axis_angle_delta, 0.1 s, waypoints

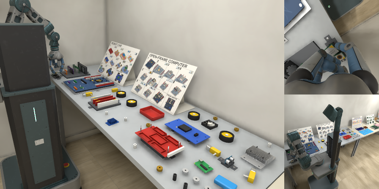R 304 -272 62, 0 0 -100, 97 22 0, 0, tips 0 24 126, 28 0 162, 0 -17 94, -28 0 162. Base. Camera -1368 146 558, 74 -56 -39, -59 -81 5

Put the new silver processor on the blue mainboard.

position: -1.1 -1.8 1.9; rotation: 0.00 0.00 -1.00 5.5; thumb: 0.0 0.5 -0.5; index: -0.5 0.0 -0.1; middle: 0.0 -0.4 0.0; ring: 0.5 0.0 -0.1
base: 0.0 0.0 0.0
